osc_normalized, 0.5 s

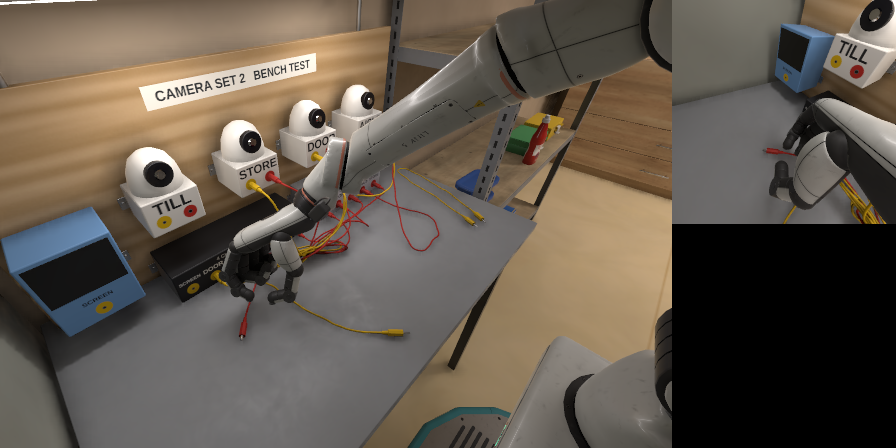R 597 236 863, -24 33 -91, 82 58 -1, 11, tips 24 43 155, 25 90 157, 9 62 105, -14 57 93, -30 55 84. Base. Camera 240 401 1344, 55 -55 -63, -71 -71 0

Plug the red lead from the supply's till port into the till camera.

[0.233, 0.059, -0.190, 0.030, 0.037, 0.360, 0.83, 0.000, 0.000, 0.000, 0.000, 0.000, 0.000, 0.000, 0.000, 0.000, 0.000, 0.000, 0.000, 0.000, 0.000, 0.000, 0.000, 0.000, 0.000]
